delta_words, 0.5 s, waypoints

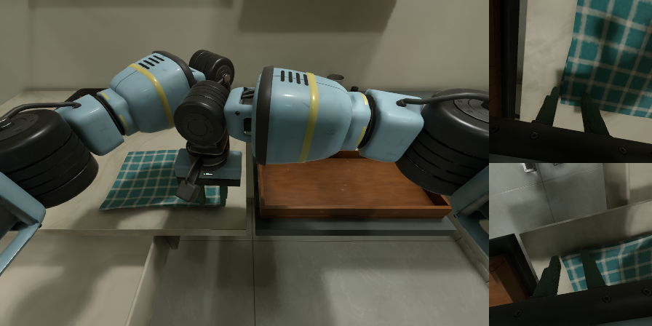R -67 367 259, -6 100 0, -100 -6 1, 32. L -73 377 431, -3 100 0, -100 -3 0, 33. Base. Head 0 45. Camera 1202, 0 71 71, 100 0 0

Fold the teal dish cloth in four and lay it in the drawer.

R left 2 down 19 L down 8 B500500500
